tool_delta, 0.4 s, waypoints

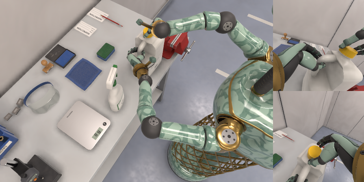R 45 695 636, -43 87 25, 51 0 86, 56, tips 13 5 105, 18 73 105, 3 73 105. L 0 766 579, 37 37 85, 92 0 -39, 18, tips 13 -24 104, 18 -54 105, 4 -56 105. Camera 969, -2 90 44, 100 2 0

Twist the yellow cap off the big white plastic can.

R500500508500500500486t500506500i500492500m500492500 L501500501500500500485t501484495i499510496m500504499
